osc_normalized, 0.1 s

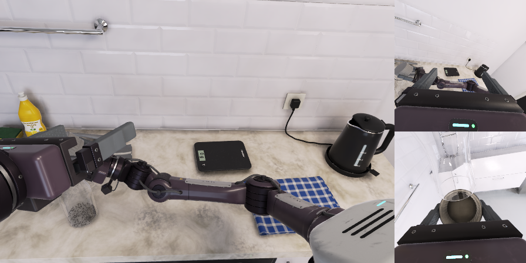R 755 -14 301, 67 60 44, -69 72 6, 88. L 436 52 592, 31 -91 -27, -87 -39 32, 110. Camera 147 181 843, 49 -60 -64, -74 -67 5

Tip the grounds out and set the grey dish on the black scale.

[-0.007, -0.007, -0.005, 0.048, -0.042, -0.002, -0.21, 0.000, 0.000, 0.000, 0.000, 0.000, 0.000, -1.00]
